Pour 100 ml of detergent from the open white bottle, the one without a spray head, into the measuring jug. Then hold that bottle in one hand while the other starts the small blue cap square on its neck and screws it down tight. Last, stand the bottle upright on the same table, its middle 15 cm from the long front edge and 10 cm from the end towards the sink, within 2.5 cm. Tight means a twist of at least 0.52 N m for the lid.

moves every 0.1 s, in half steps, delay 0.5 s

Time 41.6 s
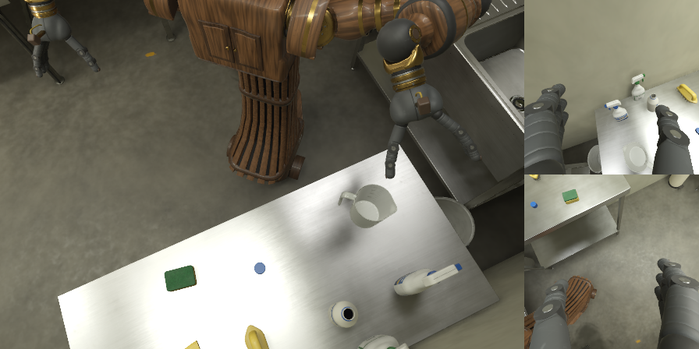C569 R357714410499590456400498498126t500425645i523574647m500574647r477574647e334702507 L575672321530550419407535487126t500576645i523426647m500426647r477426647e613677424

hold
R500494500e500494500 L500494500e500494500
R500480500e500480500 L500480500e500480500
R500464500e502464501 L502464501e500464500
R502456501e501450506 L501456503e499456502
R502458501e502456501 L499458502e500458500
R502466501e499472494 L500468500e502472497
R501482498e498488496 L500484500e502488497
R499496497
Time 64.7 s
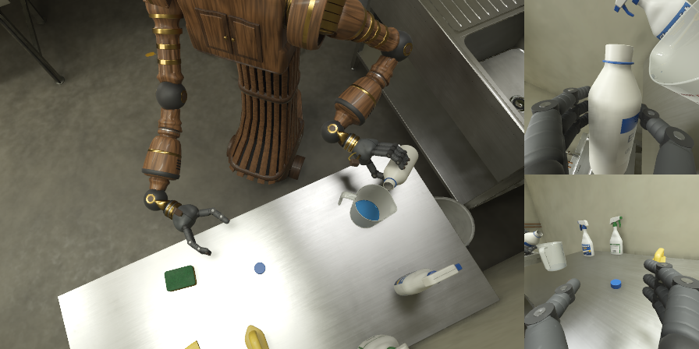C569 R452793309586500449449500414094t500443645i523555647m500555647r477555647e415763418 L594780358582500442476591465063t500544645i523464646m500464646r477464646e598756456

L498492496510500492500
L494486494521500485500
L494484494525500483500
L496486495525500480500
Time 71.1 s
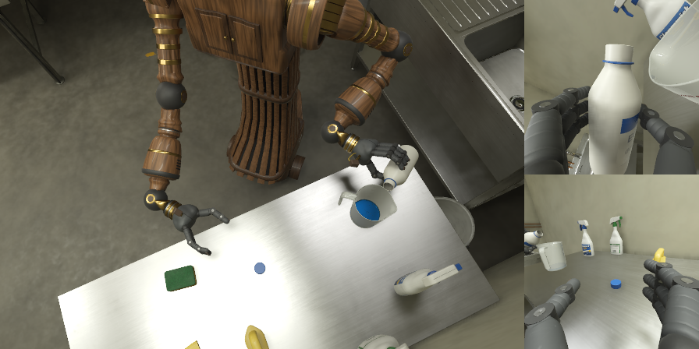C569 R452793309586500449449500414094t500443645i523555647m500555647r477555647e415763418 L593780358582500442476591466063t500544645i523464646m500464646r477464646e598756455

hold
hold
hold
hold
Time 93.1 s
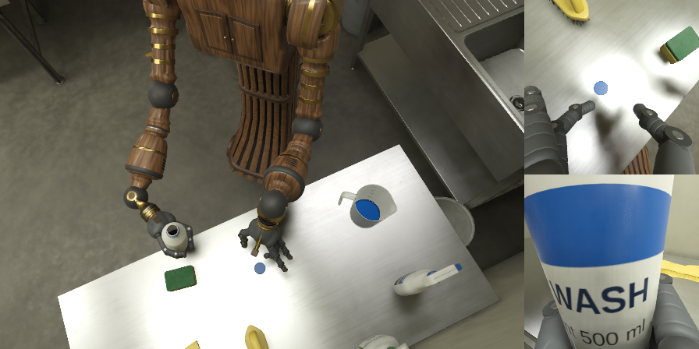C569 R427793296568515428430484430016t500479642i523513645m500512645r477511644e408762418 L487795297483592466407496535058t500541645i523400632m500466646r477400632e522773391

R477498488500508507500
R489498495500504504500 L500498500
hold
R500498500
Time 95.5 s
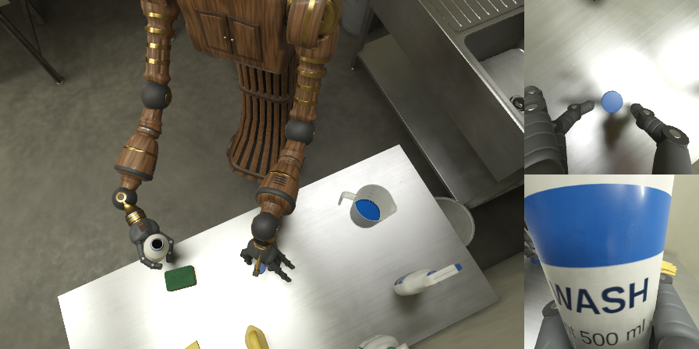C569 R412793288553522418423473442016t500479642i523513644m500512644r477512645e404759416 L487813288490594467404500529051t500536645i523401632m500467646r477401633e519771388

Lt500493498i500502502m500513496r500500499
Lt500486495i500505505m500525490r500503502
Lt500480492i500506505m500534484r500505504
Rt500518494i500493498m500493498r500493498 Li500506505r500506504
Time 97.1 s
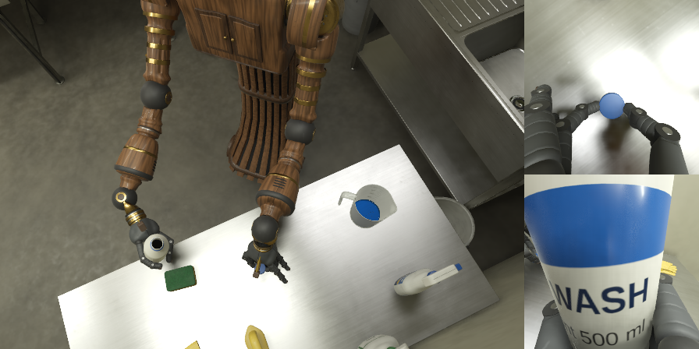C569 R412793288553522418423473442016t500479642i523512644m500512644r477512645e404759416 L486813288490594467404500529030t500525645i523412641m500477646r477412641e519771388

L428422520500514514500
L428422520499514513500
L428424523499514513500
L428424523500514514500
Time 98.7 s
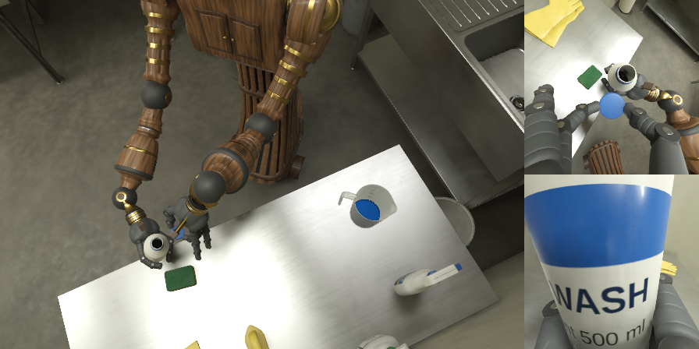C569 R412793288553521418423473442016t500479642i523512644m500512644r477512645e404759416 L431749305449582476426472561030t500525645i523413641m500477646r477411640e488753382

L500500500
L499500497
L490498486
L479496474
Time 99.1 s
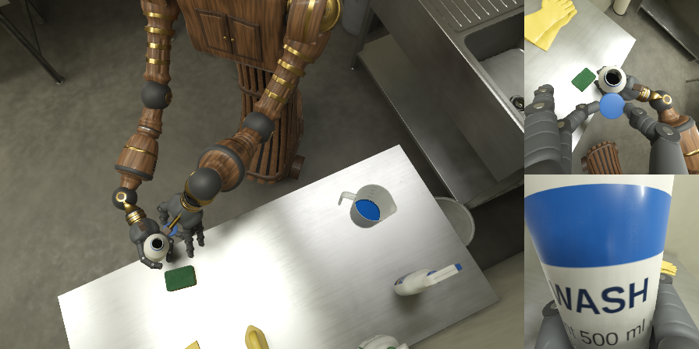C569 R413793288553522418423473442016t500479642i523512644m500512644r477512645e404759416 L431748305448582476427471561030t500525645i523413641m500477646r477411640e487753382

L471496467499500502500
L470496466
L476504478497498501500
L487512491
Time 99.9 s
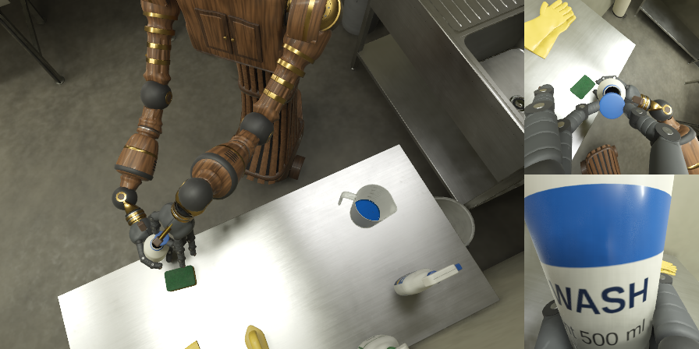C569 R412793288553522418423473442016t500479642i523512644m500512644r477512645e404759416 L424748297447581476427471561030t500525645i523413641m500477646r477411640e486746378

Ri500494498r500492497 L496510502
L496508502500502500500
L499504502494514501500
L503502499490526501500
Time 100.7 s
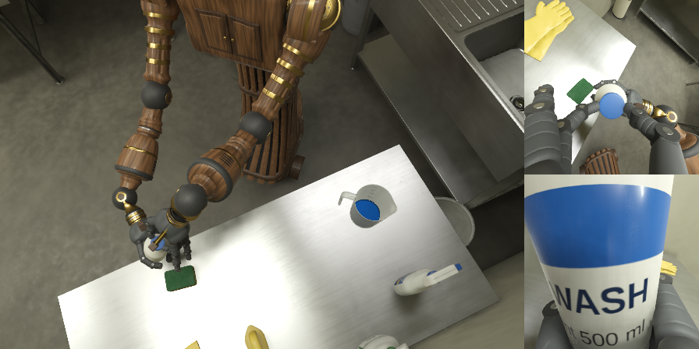C569 R412793288553521418423473442016t500479642i523512644m500512644r477511644e404759416 L421753297446581475428471563030t500525645i523413641m500477646r477411640e486747379

L501502498484546502500
L501502498484546502500
L501502498483544501500
L501502498484544499500
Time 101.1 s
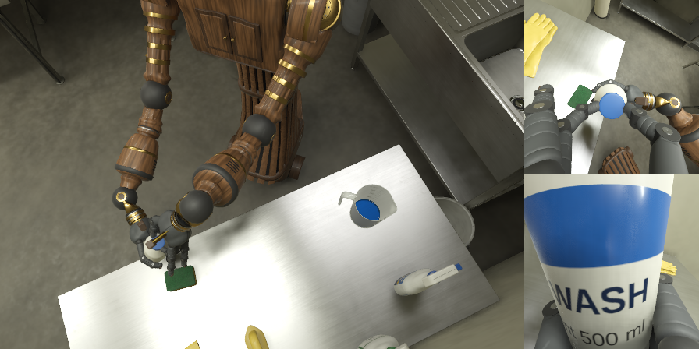C569 R413793288553521418423473443016t500479642i523512644m500512644r477511644e404759416 L422753296440578483449479583030t500525645i523413641m500477646r477411640e490746375

L501502498484544499500
L501502498484544502500
L501502498487538501500t500479492m500533486
R500496500 L500502500490528501500
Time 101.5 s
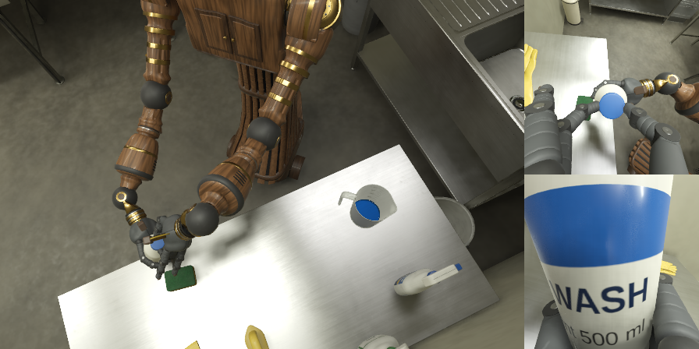C569 R413793288553521418423473443016t500479642i523512644m500512644r477512644e404759416 L421753296435576496484491598030t500525645i523413641m500477646r477411640e493742371

L500502500493516500500
hold
hold
L501502503
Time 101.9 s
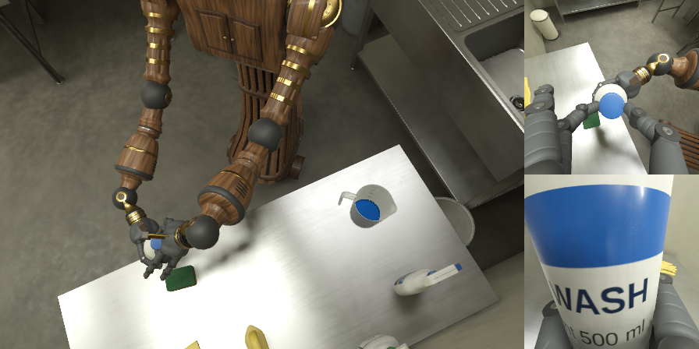C569 R412793288553521418423473443016t500479642i523512644m500512644r477512644e404759416 L422753296435576507512501599030t500525645i523413641m500477646r477411640e494734366

Lt500483494m500527490
Lt500488498i500502501m500522494r500502501
Lt500510505i500505502m500501501r500507503
Lt500536505i500509504m500467504r500511505
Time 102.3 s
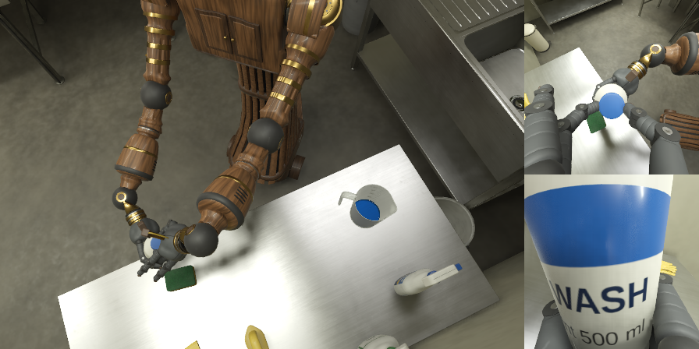C569 R412793288553521418423473443016t500479642i523512644m500512644r477512644e404759416 L422753295436576510522505597030t500525645i523413641m500477647r477411640e494732365

Lt500546500i500510504m500459502
Ri500495499r500492497 Lt500541496i500508503r500508503
Lt500523495m500478496
Lt500512496m500484496r500503501
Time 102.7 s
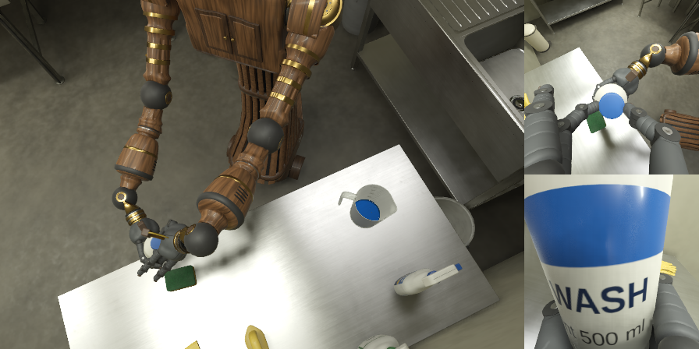C569 R412793288553521418423473443016t500479642i523512644m500512644r477512644e404759416 L422753295436576510522505597031t500526645i523414642m500477647r477413641e494732365

Lt500506498
Rr500494499 L502496501t500500498i500504500m500500498r500505500
L504486500504496498500t500490499i500512500m500510499r500512500
L507476500509488497500i500512500m500511500r500512500
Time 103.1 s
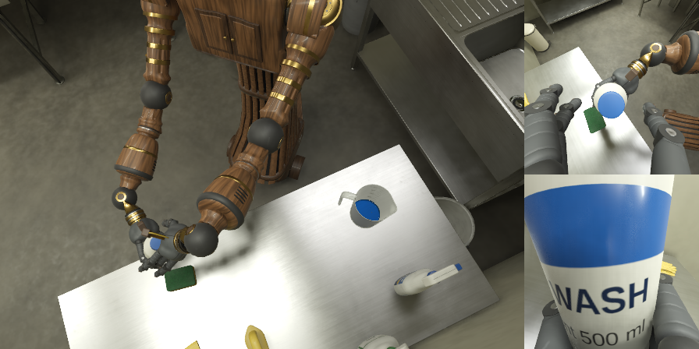C569 R412793288553521418423473442016t500479642i523512644m500512644r477511644e404759416 L422754296436576510522505597111t500568648i523425646m500439650r477424646e493732365

L506480499522472493500t500490500i500511500m500511500r500511500
L503490499531460489500t500492500i500511500m500511500r500511500
L499494502533452486500t500494500i500511500m500511500r500511500
L497496501534448484500t500494500i500511500m500511500r500511500
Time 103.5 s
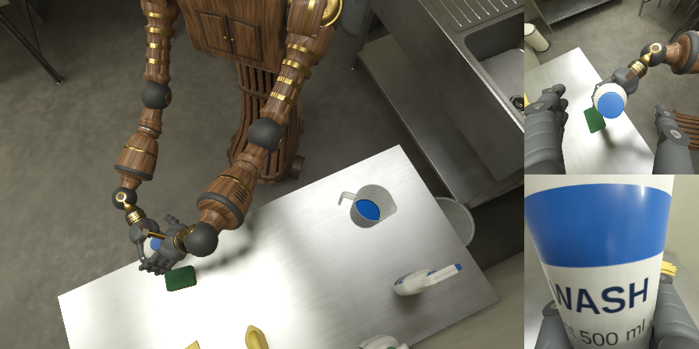C569 R412793288553522418423473442016t500479642i523512644m500512644r477511644e404759416 L422754296436576511521505598124t500573646i523429647m500430647r477429647e493732365

L497496501536448485500t500493500i500511500m500511500r500511500
L497498501536448485500t500492500i500511500m500511500r500511500
L497498501533446486500t500491500i500511500m500511500r500511500
L497498501530444486500t500491499i500511500m500510500r500511500
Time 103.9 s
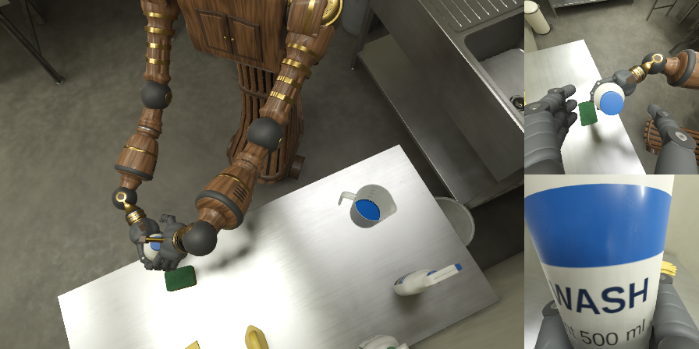C569 R413793288553522418423473442016t500479642i523512644m500512644r477512644e404759416 L423750295439579510498486599098t500561646i523444647m500445647r477444647e492730364

L497498501530444486500t500490499i500505500m500505500r500505500
L497498501530444486500t500490500i500504500m500504500r500504500
L499498502530444486500t500490500
L498498503529444488500t500500499
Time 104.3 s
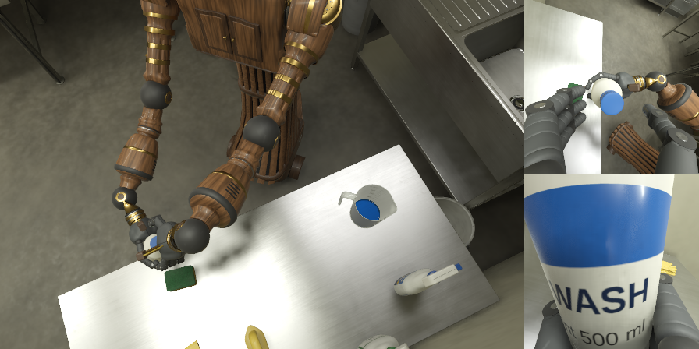C569 R412793288553522418423473442016t500479642i523512644m500512644r477512644e404759416 L422750295445583508457463583078t500554646i523457647m500458647r477457647e490726364

L498498503528442487500t500494499i500505499m500504499r500505499
L498500503528442487500t500497500i500501500m500500499r500501500
L498500503525442487500t500495500
L499498502525440487500t500496500i500501500m500501500r500501500
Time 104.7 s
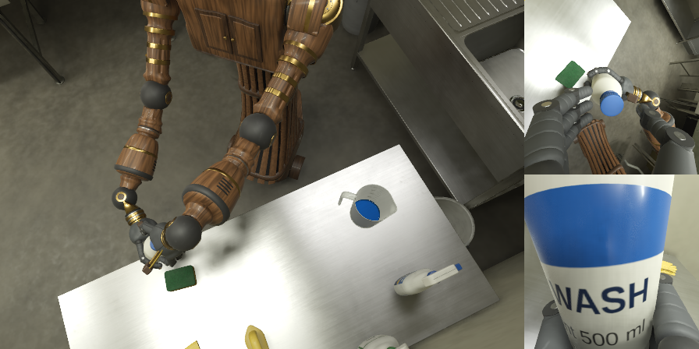C569 R412793288553522418423473442016t500479642i523512644m500512644r477512644e404759416 L422750295451587506424454547061t500543645i523464647m500465647r477464647e488724364

L498500503524440489500t500498500i500499500m500499500r500499500
L498502503521442490500
L498504503518452490500
L499504502514464493500
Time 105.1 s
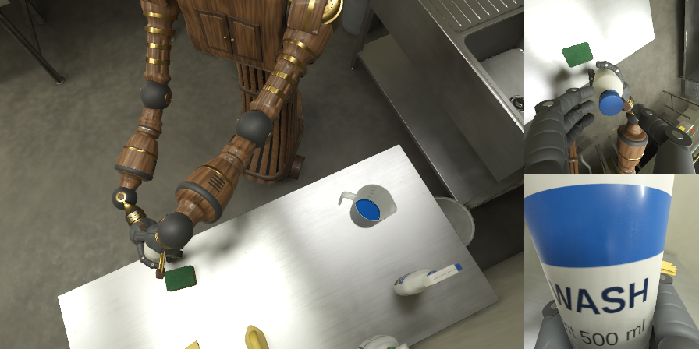C569 R412793288553522418423473442016t500479642i523512644m500512644r477512644e404759416 L421750295457590504410457499054t500539645i523467647m500467646r477467647e486721365

L496512502508478495500
L493518503
L496512502
hold
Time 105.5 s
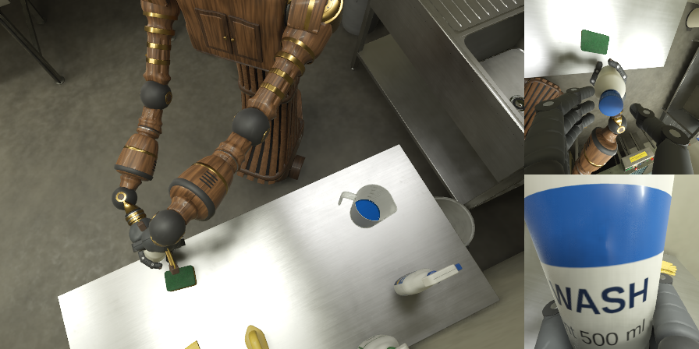C569 R412793288553522418423473442016t500479642i523512644m500512644r477512644e404759416 L421751295464593503417469454052t500536645i523467647m500466646r477467647e484719365

Ri500495499r500492497
hold
hold
L501496498t500495500i500505500m500505500r500505500
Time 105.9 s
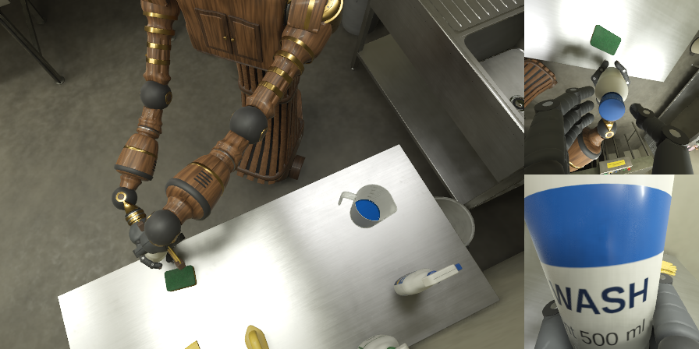C569 R412793288553522418423473442016t500479642i523512644m500512644r477512644e404759416 L420754296466594503423474441053t500536645i523466647m500466646r477466647e483718366

Ri500494499r500494499 L502494497498504499500
Lt500495500i500505500r500505500
Lt500495500i500505500m500504500r500505500
Lt500495500i500505500m500504500r500505500
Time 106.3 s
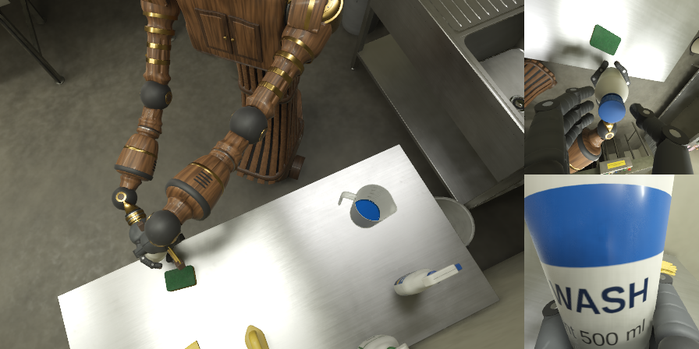C569 R412793288553522418423473442016t500479642i523513644m500512644r477511644e404759416 L420754296466594503423474442053t500536645i523466647m500466646r477466647e483718366

Lt500495500i500505500m500504500r500505500
Lt500495500i500505500m500504500r500505500
Lt500495500i500505500m500504500r500505500
Lt500495500i500505500m500499500r500505500
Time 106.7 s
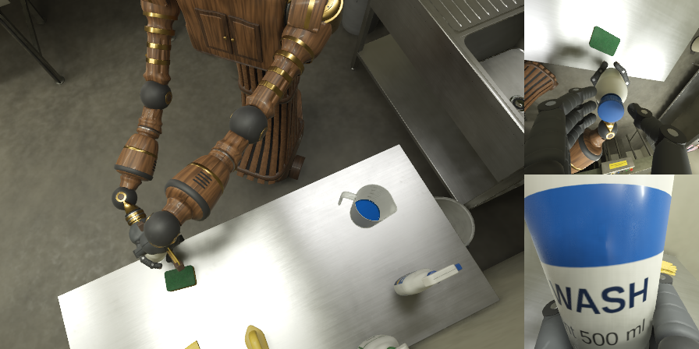C569 R412793288553522418423473442016t500479642i523513645m500512644r477511644e404759416 L420754295466594503422474443044t500532645i523471647m500470646r477471647e483717365

Lt500501500i500505500m500499500r500505500
Lt500501500i500505500r500505500
Li500505500r500505500
Li500505500r500505500
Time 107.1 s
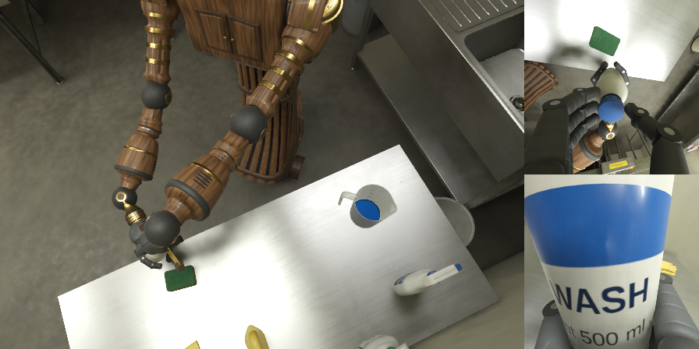C569 R412793288553522418423473442016t500479642i523513645m500512644r477512644e404759416 L420754295466594503422474443035t500527645i523477647m500474646r477477647e483717365

L500498500499504502500i500506500r500505500
L499498502492520502500i500506500r500500499
L501498503484542502500i500506500r500500499
L501500503477564502500i500506500
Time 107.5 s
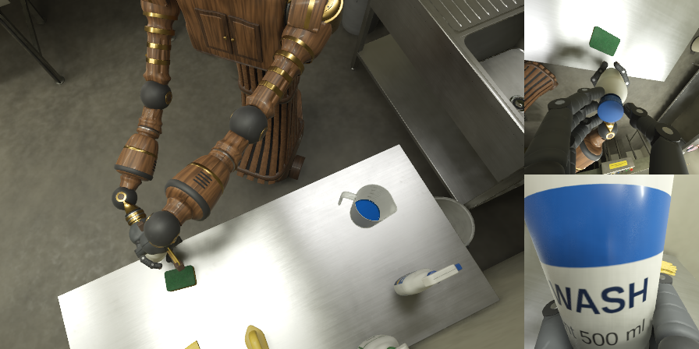C569 R412793288553522418423473442016t500479642i523513645m500512644r477512644e404759416 L420753295466594503422474443036t500527645i523482647m500473647r477482647e483717365

L501498503470580502500i500506500
L501498503467588503500t500495499i500502499m500502500r500502500
L501500503467590503500t500485495i500506496m500507498r500507498
L501500503467590503500t500476491i500509494m500512497r500511496
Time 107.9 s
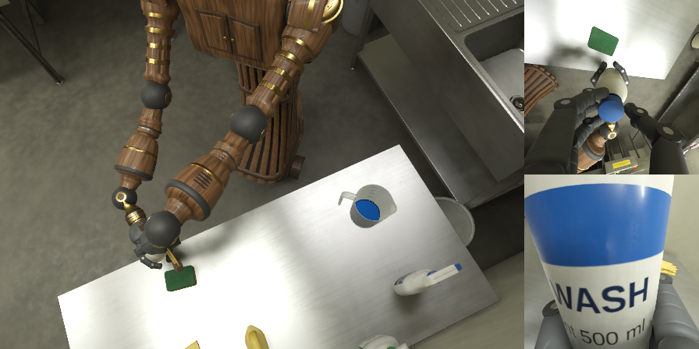C569 R412793288553522418423473442016t500479642i523513645m500512644r477512644e404759416 L420753295466594503416471453037t500527645i523489647m500473647r477485647e483717365

L501500503467588503500t500475489i500510494m500513496r500512495
L502498504467588503500t500476490i500508497m500515496r500513495
L502498504467590503500i500502500m500516496
L503498502467590503500i500500501r500514495
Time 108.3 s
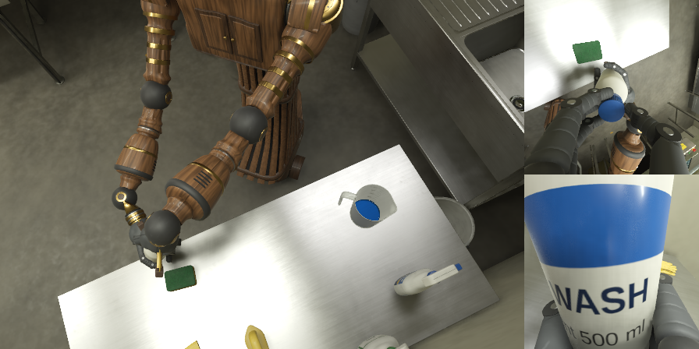C569 R412793288553522418423473442016t500479642i523513645m500512644r477512644e404759416 L420753295466594503407466517035t500526645i523494647m500474646r477485646e483718366

L503500502467590503500t500478491m500517495
L503500499467588503500
L503500499467588503500
Ri500493497 L504500500467590503500
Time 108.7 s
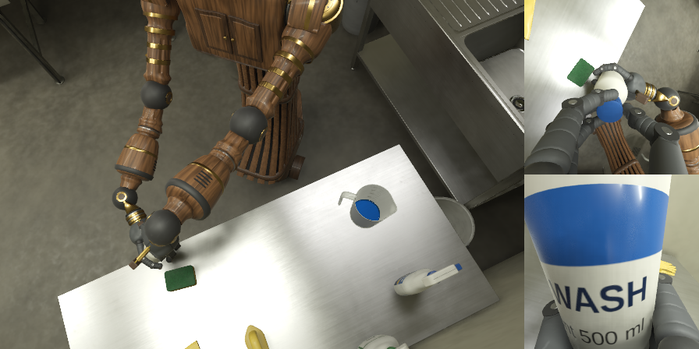C569 R413793288553522418423472443016t500479642i523513645m500512644r477512644e404759416 L420754296466594502441477578031t500522644i523501642m500474646r477486646e483719366

L503500502467590503500
L502498501467590503500
L503498499468586501500i500500501m500518495r500515494
L503500499474572500500
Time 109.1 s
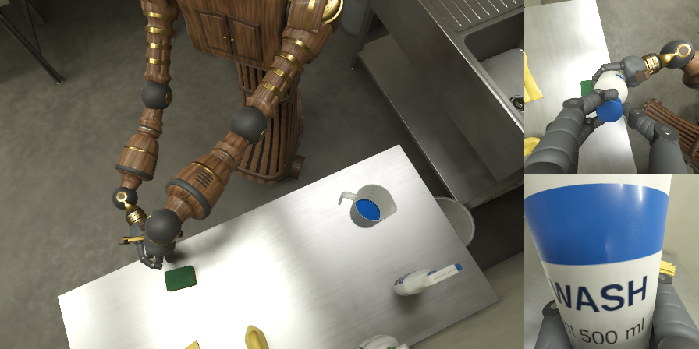C569 R412793288553522418423472443016t500479642i523513645m500512644r477511644e404759416 L420754296466594502505499600031t500522644i523500643m500473646r477486646e483720366

Ri500495499 L502500501480558501500
L502498501482550502500
L503498499483548501500
L501498498483550501500
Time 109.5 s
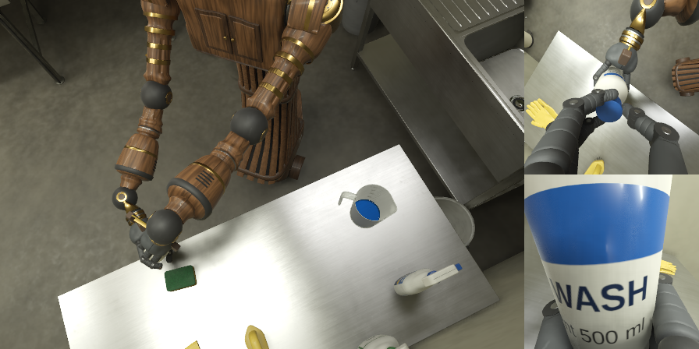C569 R412793288553522418423473443016t500479642i523512643m500512644r477511644e404759416 L420754296465594502566522572031t500522644i523500643m500473646r477486646e483720366

L500498500481550500500
L500498500481548500500i500499500r500516493
L500498500483546501500
L502498501490528501500
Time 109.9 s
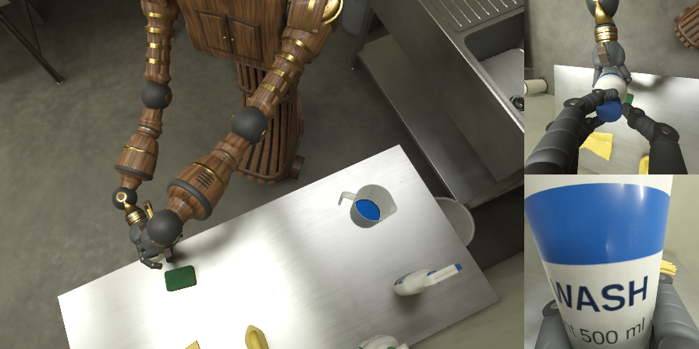C569 R412793288553522418423473443016t500479642i523512644m500512644r477511644e404759416 L421754296465594502589532533031t500522644i523500644m500473646r477486646e483720366

hold
hold
L500498500493520500500
L500498500486538500500i500498501m500518494
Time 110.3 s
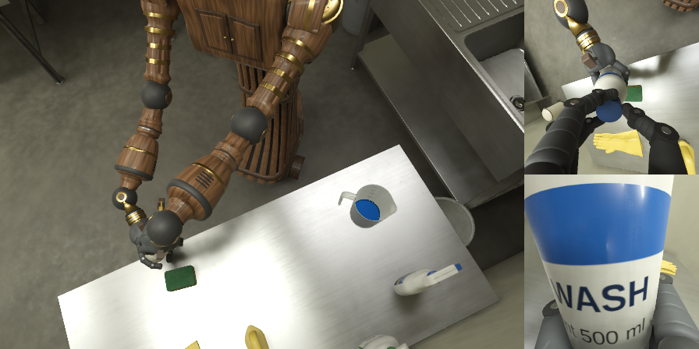C569 R412793288553522418423474443016t500479642i523513644m500512644r477511644e404759416 L421754295466594502594534494031t500522644i523500644m500473646r477486646e483719366

L500498500483544501500
L500498500484542502500
L502498501490526501500i500501500m500519494
L502498501496510500500i500504499r500512494
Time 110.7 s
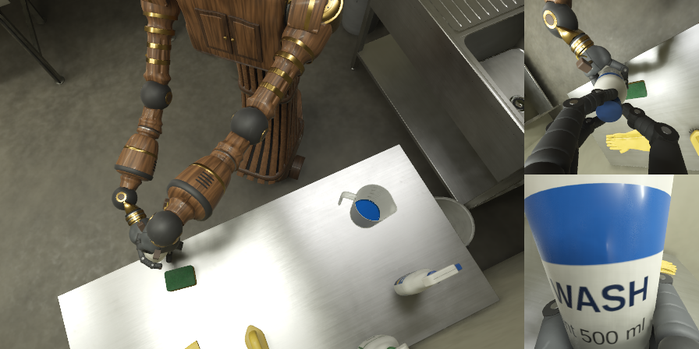C569 R412793288553522418423473443016t500479642i523513644m500512644r477511644e404759416 L421754295466594503592534483031t500522644i523499644m500473646r477486646e483719366

hold
hold
L499498502496510500500
L499498502493518500500
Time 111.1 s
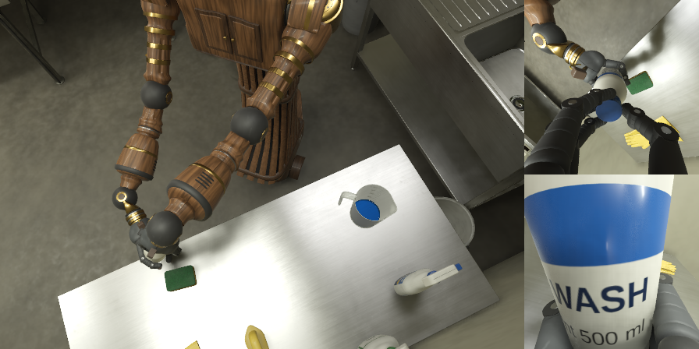C569 R412793288553522418422473443016t500479642i523513644m500512644r477511644e404760416 L421754295465594503582532453031t500521644i523496645m500473646r477489645e484719365

L500498500492522502500
L500498500492520502500
L502498501494514501500r500510495
hold
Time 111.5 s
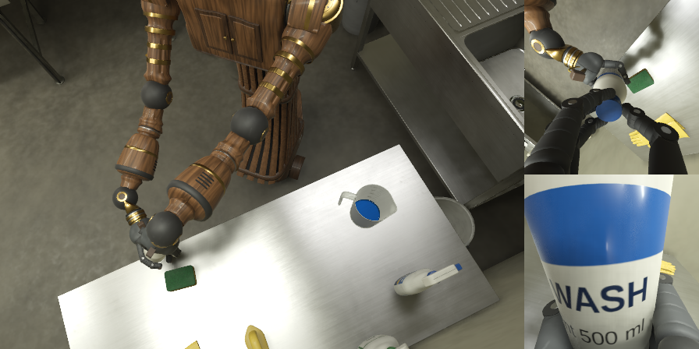C569 R412793288552522418422473443016t500479643i523513644m500512644r477511644e405760416 L421754295466594503581531449031t500521644i523496646m500473646r477489645e483719365

hold
hold
hold
hold
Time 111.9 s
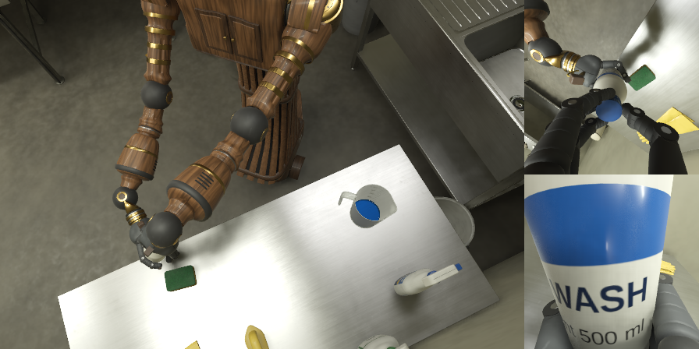C569 R412793288552521417422473444016t500479643i523513644m500512644r477511644e405760416 L420754295466594503574529439031t500521644i523496646m500473646r477490645e484718365

L500496500
hold
hold
hold
